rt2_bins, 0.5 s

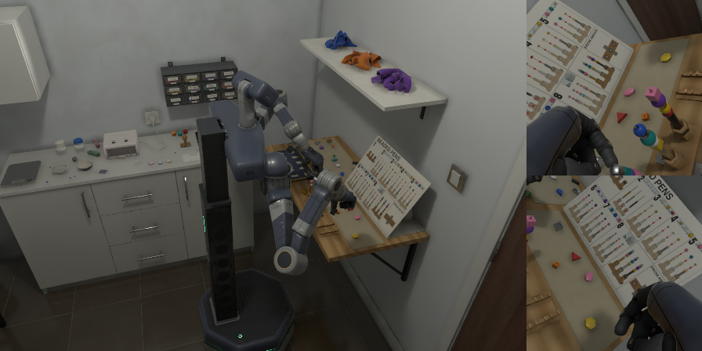R 320 -291 1067, 0 0 -100, 87 49 0, 13, tips 17 27 106, 18 66 108, 6 43 74, -10 40 66, -21 39 59. L 347 31 1015, 0 0 -100, -76 64 0, 1, tips 18 -35 106, 19 -57 109, 7 -44 72, -10 -40 65, -21 -41 59. Base. Camera -297 -1358 2062, 23 79 -57, 96 -28 0

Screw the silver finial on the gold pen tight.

0 128 128 128 128 128 128 220 128 128 128 128 128 128 128 128 128 128 128 128 128 128 128 128 128 128 128 128 128 255 124 126 128 131 130 127 128 128 128 128 128 128 128 128 128 128 128 128
